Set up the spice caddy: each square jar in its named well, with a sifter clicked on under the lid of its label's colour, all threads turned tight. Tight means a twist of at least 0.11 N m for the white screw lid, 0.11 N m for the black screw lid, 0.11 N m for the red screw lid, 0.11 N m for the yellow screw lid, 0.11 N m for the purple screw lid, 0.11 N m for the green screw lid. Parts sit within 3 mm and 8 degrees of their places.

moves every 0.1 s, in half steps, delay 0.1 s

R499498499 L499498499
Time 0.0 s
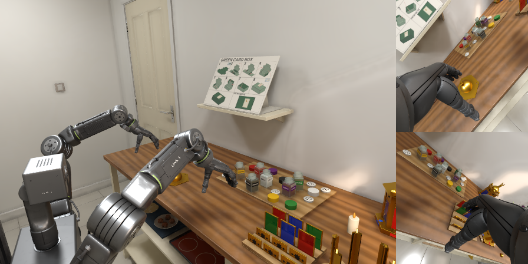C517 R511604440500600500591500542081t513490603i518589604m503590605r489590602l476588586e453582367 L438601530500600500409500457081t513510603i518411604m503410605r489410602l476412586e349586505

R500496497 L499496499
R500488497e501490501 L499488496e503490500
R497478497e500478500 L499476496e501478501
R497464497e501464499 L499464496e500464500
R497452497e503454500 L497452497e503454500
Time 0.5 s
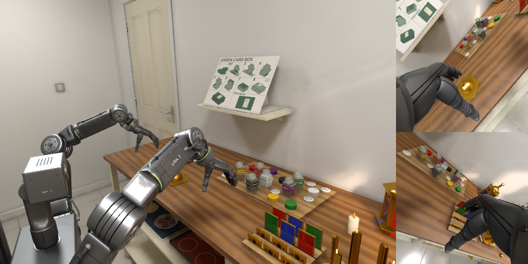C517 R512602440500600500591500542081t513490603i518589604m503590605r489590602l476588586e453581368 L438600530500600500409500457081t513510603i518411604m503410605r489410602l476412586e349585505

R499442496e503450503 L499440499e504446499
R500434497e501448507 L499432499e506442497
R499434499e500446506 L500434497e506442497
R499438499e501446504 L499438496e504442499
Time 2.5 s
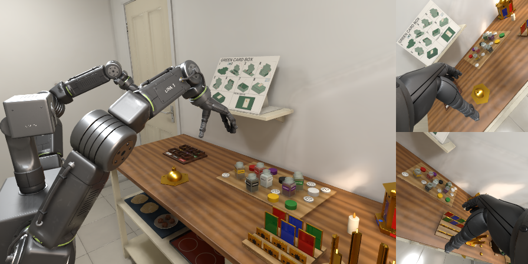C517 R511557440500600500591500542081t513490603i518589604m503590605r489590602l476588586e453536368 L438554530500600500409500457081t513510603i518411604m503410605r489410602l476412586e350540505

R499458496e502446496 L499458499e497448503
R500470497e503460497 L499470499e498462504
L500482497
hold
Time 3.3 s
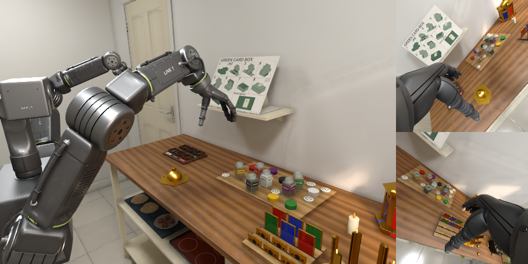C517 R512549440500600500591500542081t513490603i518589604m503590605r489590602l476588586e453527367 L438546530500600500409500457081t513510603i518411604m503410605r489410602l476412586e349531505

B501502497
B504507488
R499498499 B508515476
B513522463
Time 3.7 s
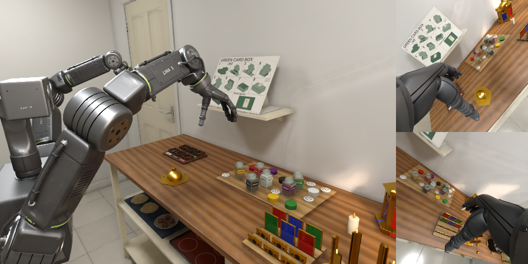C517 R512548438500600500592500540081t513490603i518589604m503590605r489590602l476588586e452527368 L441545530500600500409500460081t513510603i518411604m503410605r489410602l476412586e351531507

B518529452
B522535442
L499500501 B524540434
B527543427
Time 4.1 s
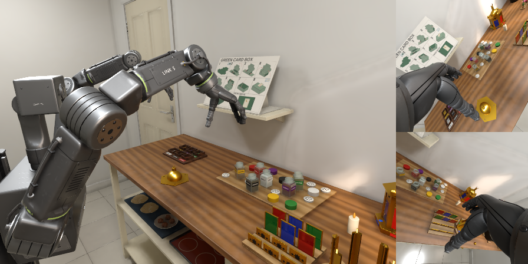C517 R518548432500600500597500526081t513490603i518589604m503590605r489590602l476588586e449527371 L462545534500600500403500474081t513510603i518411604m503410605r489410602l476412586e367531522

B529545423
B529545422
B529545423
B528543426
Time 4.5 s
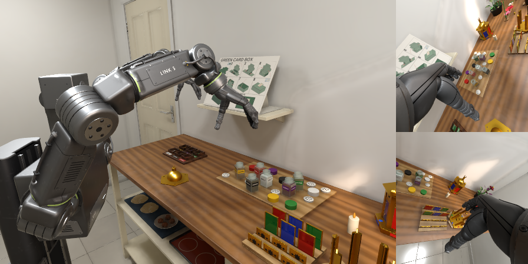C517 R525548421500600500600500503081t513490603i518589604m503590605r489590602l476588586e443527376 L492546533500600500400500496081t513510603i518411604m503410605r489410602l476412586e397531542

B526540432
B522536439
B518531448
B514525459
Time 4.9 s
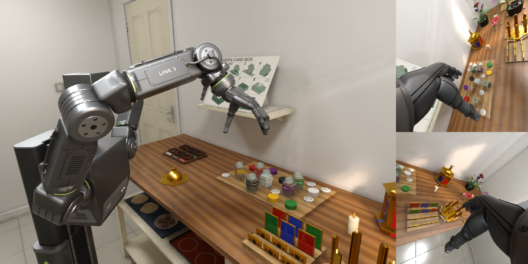C517 R529549410500600500599500484081t513490603i518589604m503590605r489590602l476588586e439527382 L519546526500600500401500516081t513510603i518411604m503410605r489410602l476412586e428531554

B510518471
B506510484
hold
hold
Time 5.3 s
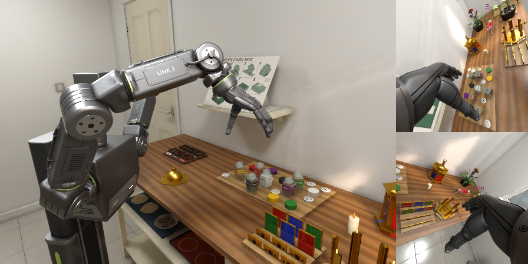C517 R529548406500600500597500476081t513490603i518589604m503590605r489590602l476588586e438526385 L528546522500600500403500523081t513510603i518411604m503410605r489410602l476412586e443531558

hold
hold
hold
hold
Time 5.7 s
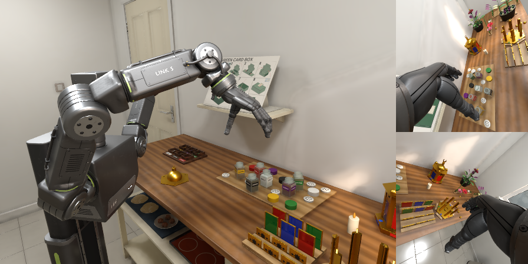C517 R529548405500600500597500476081t513490603i518589604m503590605r489590602l476588586e438527386 L527545522500600500403500523081t513510603i518411604m503410605r489410602l476412586e443531558

hold
R494498497
hold
hold
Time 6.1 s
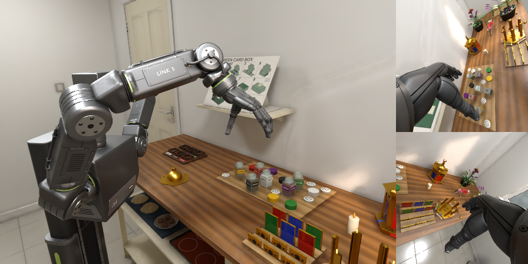C517 R529548406500600500597500476081t513490603i518589604m503590605r489590602l476588586e438527386 L528545522500600500403500523081t513510603i518411604m503410605r489410602l476412586e443531558

hold
hold
Lr500501500
Li501500500r500515501l500505502
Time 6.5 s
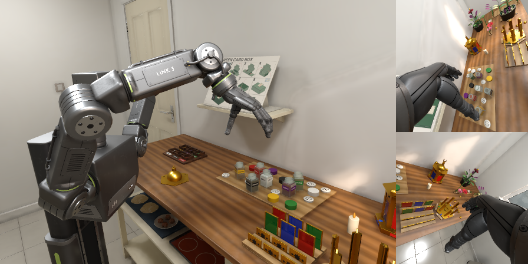C517 R529548406500600500597500476081t513490603i518589604m503590605r489590602l476588586e438527386 L528545522500600500403500523081t513510603i518411604m503410605r489410602l476412586e443531558

Li502500500m501500500r500540492l503528506
Lm502500500r502553467l506550491
Lr502538454l506547467
Ll502526462
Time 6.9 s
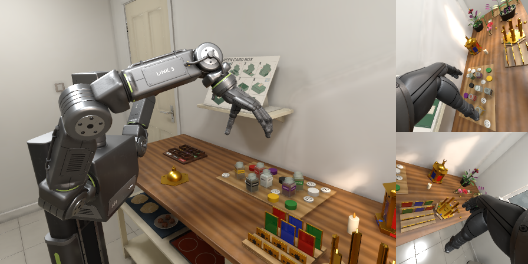C517 R529548406500600500597500476081t513490603i518589604m503590605r489590602l476588586e438527386 L528545522500600500403500523081t513510603i520411604m505410605r491461582l481454586e443531558

Ll501505474
Ll500499492
L497500500t500498501i500505501m500502500r500500498l501499496
L498516507500496500500t500493501i500511501m500508500
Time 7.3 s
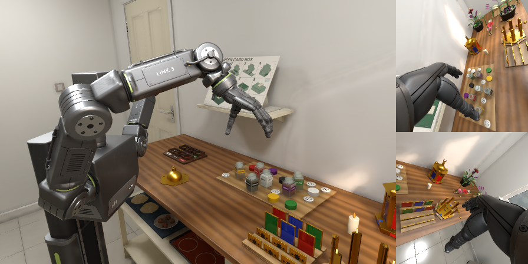C517 R529548406500600500597500476081t513490603i518589604m503590605r489590602l476588586e438527386 L528545522500600500403500523081t513511603i520411604m505411605r491467556l482468552e443531558

L501536516500492500500t500489501i500514501m500512500
L506566530500486500500t500488501i500510500m500512500
L510590543500482500500t500493500i500504500m500505500
L514610550500478500500t500495500i500502500m500505500
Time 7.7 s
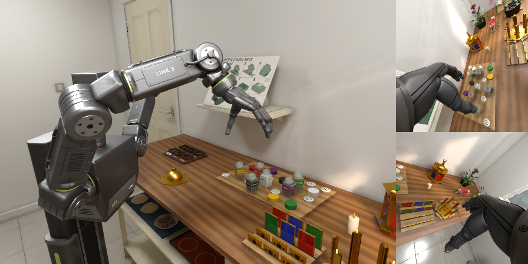C517 R529548405500600500597500476081t513490603i518589604m503590605r489590602l476588586e438527386 L529552525500600500402500518061t513499605i520426605m505423605r491467555l482467550e442532560

L517618553500476500500t500499500i501500500m500501500e492528532
L520622553500474500500t500489500i500506500m500506500r500499499l500500499
L523622553501474499500t500499500i500501500m500502500r500499500l499500500
L525622550501474499500t500490500i499505500m500506500l500500499
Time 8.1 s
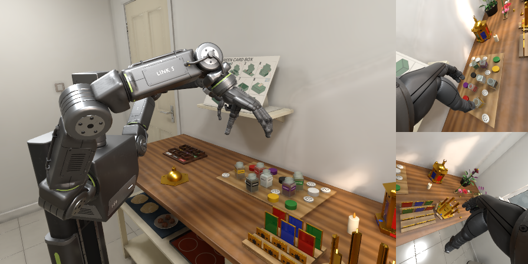C517 R529548406500600500597500476081t513490603i518589604m503590605r489590602l476588586e438526386 L532572534500600499400500504051t513492605i520429606m505427605r491466555l482467550e441538566

L528622550501474499500t500503500i500498500m500499500r500500501l501500500
L531624548501474501500l501500500
L533622546500474500500e540508493
L534624545500474500500e550508489
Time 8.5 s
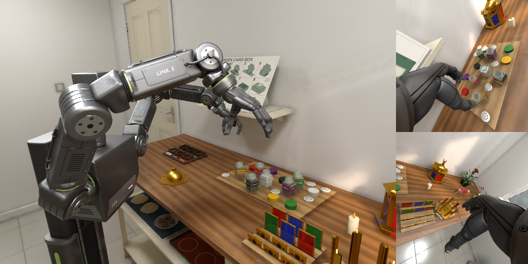C517 R529548406500600500597500476081t513490603i518589604m503590605r489590602l476588586e438526386 L537593543499600500401499489052t513493605i520428606m505428605r491466555l482467550e443541569

L536622543501474499500
L538618541501474499500
L539612538501476499500
L532596531501480499500
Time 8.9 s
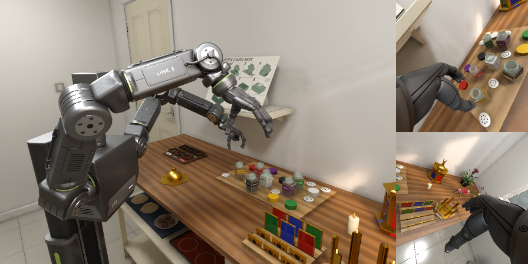C517 R529548406500600500597500476081t513490603i518589604m503590605r489590602l476588586e438526386 L544614550499600500403499475054t513494605i520428606m505427605r491466555l482467550e452543567

L523576522501484499500
L515552513
L508534506501494499500
L503518503
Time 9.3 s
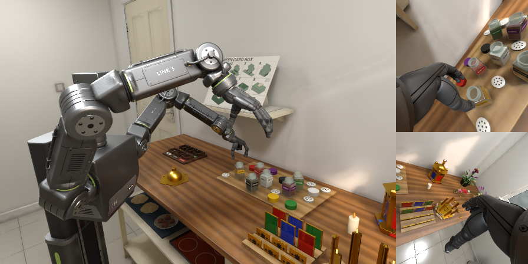C517 R529548406500600500597500476081t513490603i518589604m503590605r489590602l476588586e438526386 L548626554499600500406499467054t513494605i520428606m505427605r491466555l482467550e461547566

hold
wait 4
L497496497
L494496497
hold
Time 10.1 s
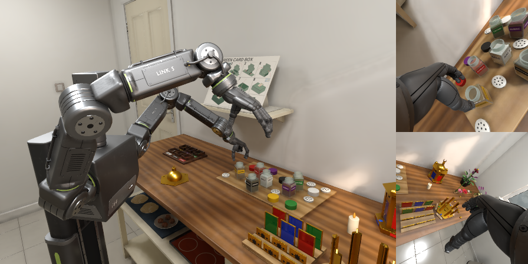C517 R529548406500600500597500476081t513490603i518589604m503590605r489590602l476588586e438526386 L548628555500600500406500466054t513494605i520428606m505427605r491466555l482467550e462548566

L494496497
hold
hold
hold
L500510500e510502493
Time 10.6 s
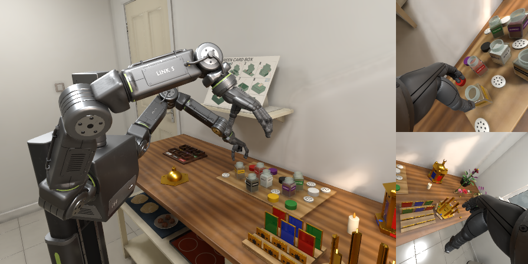C517 R529548406500600500597500476081t513490603i518589604m503590605r489590602l476588586e438526386 L548628554500600500406500466054t513494605i520428606m505427605r491466555l482467550e462548566

L503522503e517508495
L503534503e521514496
L501538501e521518499
L499532499e516514499
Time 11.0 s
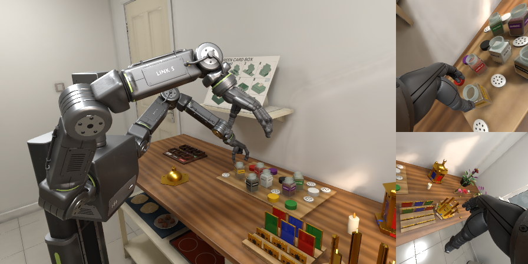C517 R529548406500600500597500476081t513490603i518589604m503590605r489590602l476588586e438526386 L549632555500600500406500466054t513494605i520428606m505427605r491466555l482467550e464549565

L497522497
L497512497
hold
hold
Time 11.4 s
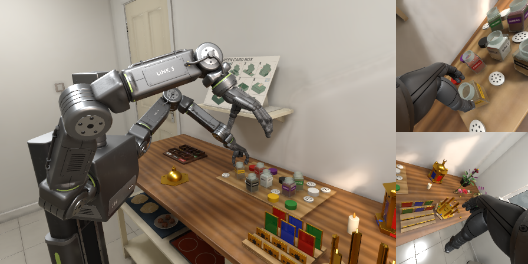C517 R529548406500600500597500476081t513490603i518589604m503590605r489590602l476588586e438526386 L549636555500600500406500466054t513494605i520428606m505427605r491466555l482467550e466551565

hold
Lt500498500i500502500m500503500
Lt500493500i500508500m500508500
Lt500489500i500511500m500512500
Lt500490500i500511500m500512500
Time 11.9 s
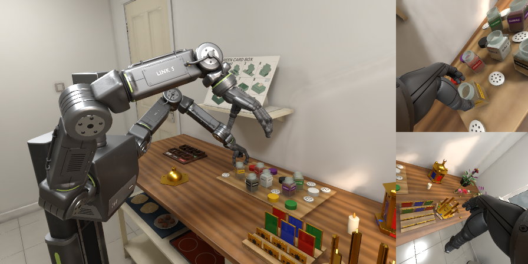C517 R529548406500600500597500476081t513490603i518589604m503590605r489590602l476588586e438526386 L549636555500600500406500466045t513490605i520433606m505432605r491466555l482467550e466551565

Lt500491500i500506500m500505500
Lt500499499i500501499m500501499
Lt500494498i500502499m500504498r500500499l500500499
Lt500489497i499505498m500507497r500500497l500500498
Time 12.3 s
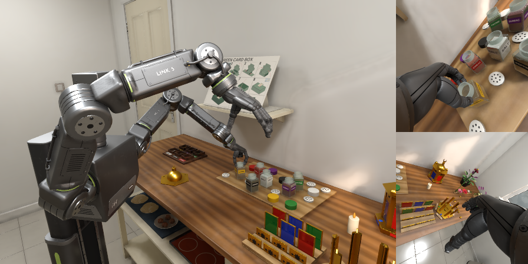C517 R529548406500600500597500476081t513490603i518589604m503590605r489590602l476588586e438526386 L549636555500600500406500466034t513485605i520440605m505437606r491466555l482467550e466551565

Lt500486497i499506499m500508498
L496496498t500486498i499507499m500508499l501500498
L496492498i500508499m500506499r500500498l501499498
L493480504500498500500m500507498r500500498
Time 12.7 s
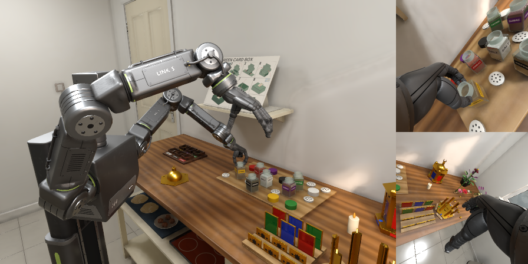C517 R529548406500600500597500476081t513490603i518589604m503590605r489590602l476588586e438526386 L549636555500600500406500466030t513483604i520441605m505440605r492466553l482467547e466551565

L488468514t501486497i499508498r500500498l500500498
L475464535500496500500r500500498l500500498
L460466557500492500500
L443474582500490500500r500499498l500499498e437490529
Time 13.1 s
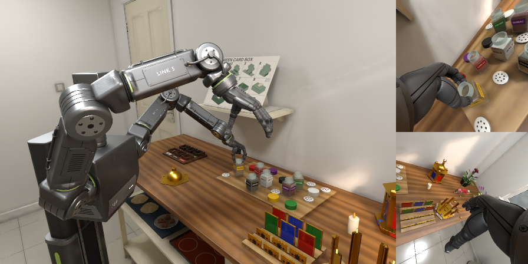C517 R529548406500600500597500476081t513490603i518589604m503590605r489590602l476588586e438526386 L547632558500600500407500464030t513483604i520441605m506441605r492466550l482467545e463550567

L432482600500488500500e430490528
L425488610500486500500e429488523
L423492614500486500500r500499499l500499499e433488519
L423492614501486501500
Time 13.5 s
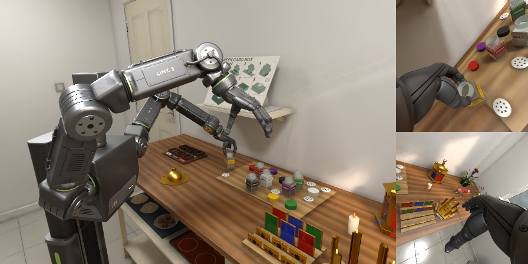C517 R529548406500600500597500476081t513490603i518589604m503590605r489590602l476588586e438527386 L536629574500600499409500458030t513483604i520441605m506441605r492465548l482466543e451548571

L423492617501486501500
L423492617503484500500
L423490617503484500500
L423490617501484501500
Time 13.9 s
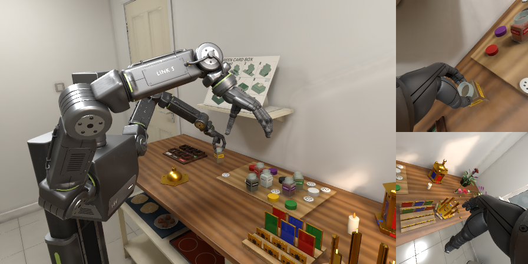C517 R529548406500600500597500476081t513490603i518589604m503590605r489590602l476588586e438526386 L524628593500600499413500451030t513483604i520441605m506441605r492465548l482465543e440546574

L423490617501486501500
L422492615501486501500
L422492615501486501500
L422492615503484500500
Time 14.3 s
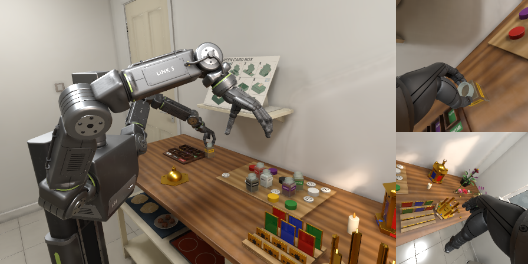C517 R529548406500600500597500476081t513490603i518589604m503590605r489590602l476588586e438526386 L511627613500600499417500444030t513483604i520441605m506441605r492465548l482465543e430549577

L425492615501484501500
L425494615501486501500
L425494615500486500500
L422496615501486499500
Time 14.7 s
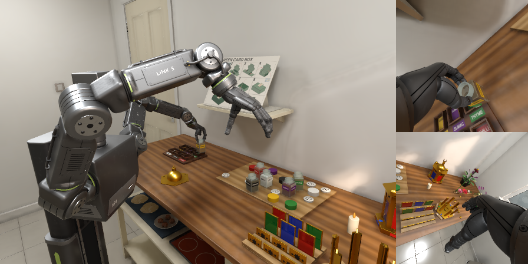C517 R529548406500600500597500476081t513490603i518589604m503590605r489590602l476588586e438526385 L499627632500600499422499437030t513483604i520441605m506441605r492465548l482465543e422556581

L422496615503486500500
L422494615503484500500
L423494614501484501500t502486497r500499499
L426494611501486501500
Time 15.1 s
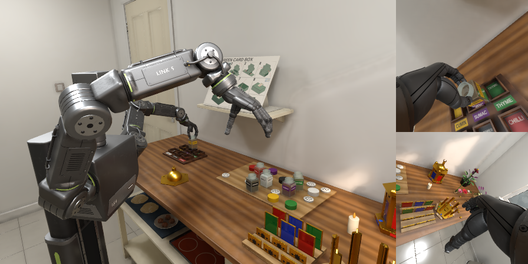C517 R529548406500600500597500476081t513490603i518589604m503590605r489590602l476588586e438526385 L486627651500600499428500431030t513483604i520441605m506441605r492465548l482465543e417565584

L431496604501486501500
L442500588503488500500
L454504565
L472510540503494500500
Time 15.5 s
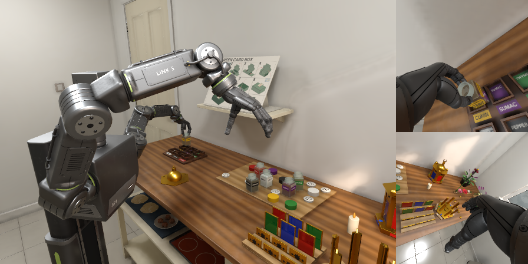C517 R529548406500600500597500476081t513490603i518589604m503590605r489590602l476588586e438526385 L475627668500600499433500426030t513483605i520441605m506441605r492464547l482465543e421575587

L484510521
L491508508
hold
hold
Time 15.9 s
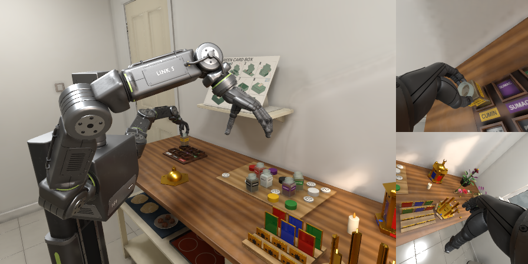C517 R529548406500600500597500476081t513490603i518589604m503590605r489590602l476588586e438526385 L473629672500600500434500425030t513483605i520441605m506441605r492464547l482465543e425580588

hold
hold
L497496497500502500500
L497496497500506500500
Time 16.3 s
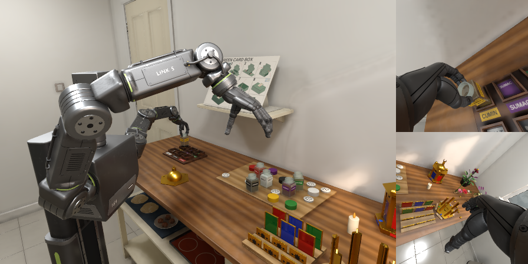C517 R529548406500600500597500476081t513490603i518589604m503590605r489590602l476588586e438526385 L473629672500600500434500425030t513483605i520441605m506441605r492464547l482465543e426580588

L496496498500508500500
L496498498500508500500
L496500498500506500500
L497504497
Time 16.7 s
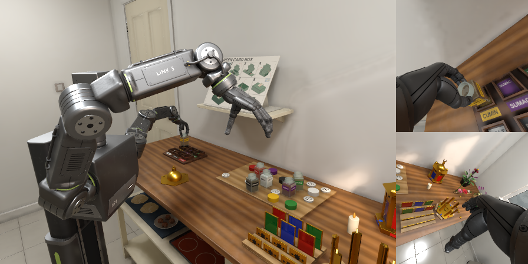C517 R529548406500600500597500476081t513490603i518589604m503590605r489590602l476588586e438526385 L473629672500600500431500427030t513483605i520441605m506441605r492464547l482465543e426581588

L497506497
L497508497
L497508497
L497510497
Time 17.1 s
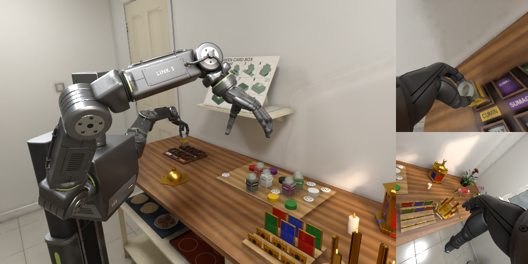C517 R529548406500600500597500476081t513490603i518589604m503590605r489590602l476588586e438526385 L472631672500600500431500428030t513483605i520441605m506441605r492464547l482465543e427582589

L497510497
L497510497
L497510497
L497510497
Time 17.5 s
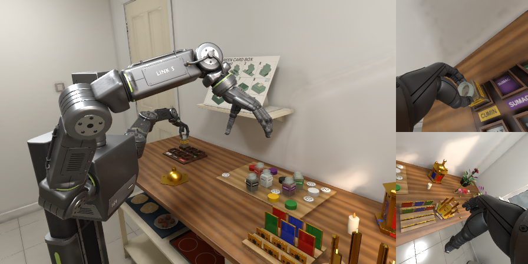C517 R529548406500600500597500476081t513490603i518589604m503590605r489590602l476588586e438526385 L472633672500600500431500428030t513483605i520441605m506441605r492464547l482465543e427583589

L497510497
L497508497
L497506497
hold
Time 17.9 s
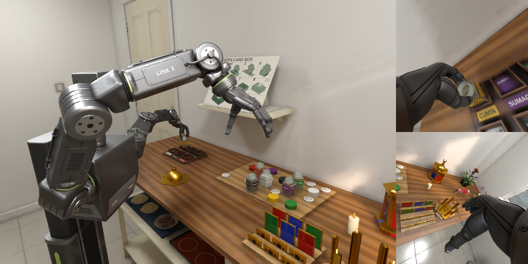C517 R529548406500600500597500476081t513490603i518589604m503590605r489590602l476588586e438526385 L472635672500600500431500428030t513483605i520441605m506441605r492464547l482465543e427584589

L497500497
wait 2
Lt500489498i500506499m499504499
L499496499t500496500i500502500m500501500
Lt500501500i500499500m500499500
L497494497t500501500i499499500m500499500
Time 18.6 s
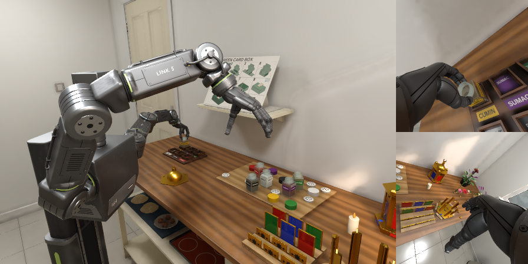C517 R529548406500600500597500476081t513490603i518589604m503590605r489590602l476588586e438526386 L472635672500600500431500428031t513485605i520441605m505441605r492464547l482465543e427584589

L499480496t500501500i500498500m500498500
L500464489t500502500i500497500m500497500
L512456469500504500500t500505500i500494500m500493500r500501501l500501501
L524458447500506500500t500510499i500488500m500489500r500500503e458444490
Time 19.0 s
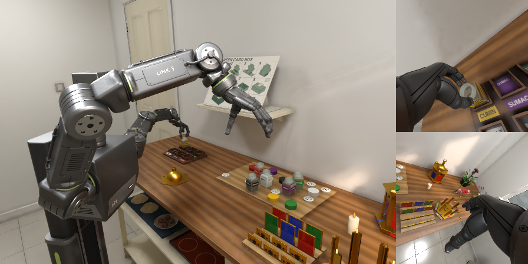C517 R529548406500600500597500476081t513490603i518589604m503590605r489590602l476588586e438526385 L473632672500600500431500428036t514487605i520438605m505438605r492464547l482465543e426583589

L539470419500510500500t499513499i500484500m500485500r500501503l500502504e452430485
L552480395499512499500t499511500i500486500m500487500r500503504l500501503
L561490381499514499500r500502505l501501505
L564496376499514499500m500496500
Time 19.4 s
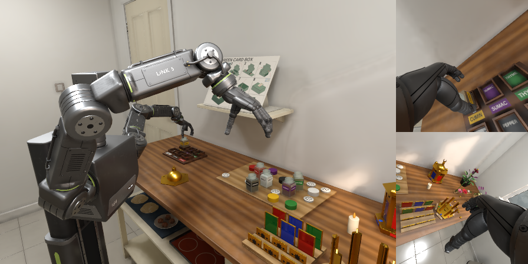C517 R529548406500600500597500476081t513490603i518589604m503590605r489590602l476588586e438527386 L480627659499600500427500432067t513500604i520421605m505422605r492466551l481467546e418572586

L564498373499514499500r500499503l501500503
L564500373499514499500r500500502
L564500373499514499500l500500501
L564500373499514499500
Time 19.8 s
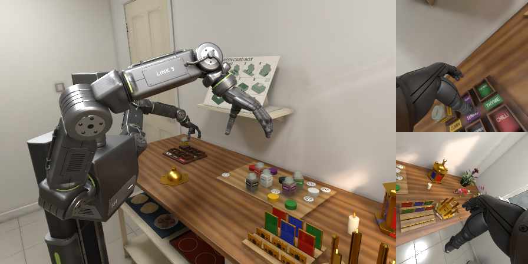C517 R529548406500600500597500476081t513490603i518589604m503590605r489590602l476588586e438527386 L491627639499600501422500438070t512502605i520420605m505420605r492466555l482467550e416561582

L563500374499514499500e536444474
L566500375499514499500e546444473
L566500375499514499500e555446470
L566500375497514500500e560450468
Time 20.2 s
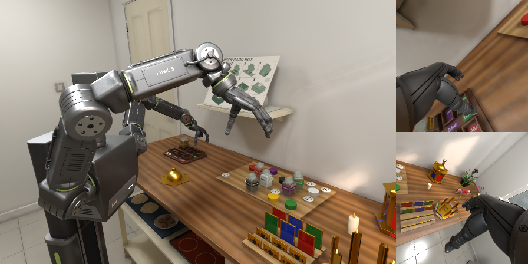C517 R529548406500600500597500476081t513490603i518589604m503590605r489590602l476588586e438527386 L503627618500600501417500444070t512502605i520420605m505420605r492467556l482467550e422551578

L563500374497516500500
L563500374499516499500
L563500374499514499500e557476473
L566500375499514499500e548494487
